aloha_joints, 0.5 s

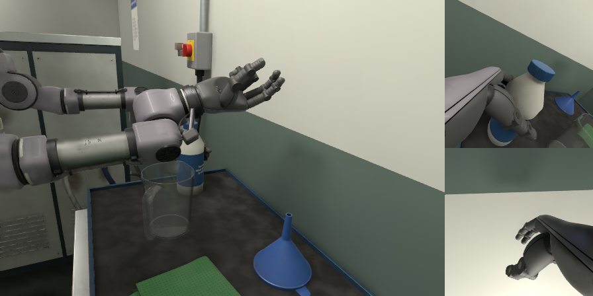R joints 18 4 76 -143 -17 8, 676 -270 1335, 54 -52 67, 84 40 -37, 58, tips 15 10 125, 24 83 125, 5 83 125, -11 40 66, -27 37 60. L joints 25 -7 65 52 -51 2, 626 19 1080, 0 -87 -50, -100 0 0, 94, tips 15 7 124, 26 -102 125, 5 -101 125, -16 -101 122, -39 -97 106. Torso joints 722. Camera 373 -718 1371, 41 85 -33, 91 -42 4
[0.433, -0.121, 1.140, 0.916, -0.885, 0.037, 0.98, 0.015, 0.007, 0.124, 0.026, -0.102, 0.125, 0.005, -0.101, 0.125, -0.016, -0.101, 0.122, -0.039, -0.097, 0.106, 0.312, 0.066, 1.333, -2.501, -0.291, 0.142, 0.60, 0.015, 0.010, 0.125, 0.024, 0.083, 0.125, 0.005, 0.083, 0.125, -0.011, 0.040, 0.066, -0.027, 0.037, 0.060, 0.722]

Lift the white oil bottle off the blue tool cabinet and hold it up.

[0.434, -0.127, 1.131, 0.913, -0.878, 0.032, 0.82, 0.015, -0.004, 0.124, 0.026, -0.103, 0.125, 0.005, -0.091, 0.125, -0.015, -0.091, 0.122, -0.037, -0.089, 0.109, 0.311, 0.067, 1.334, -2.501, -0.290, 0.143, 0.61, 0.015, 0.010, 0.124, 0.024, 0.083, 0.125, 0.005, 0.084, 0.125, -0.011, 0.040, 0.066, -0.027, 0.038, 0.060, 0.722]
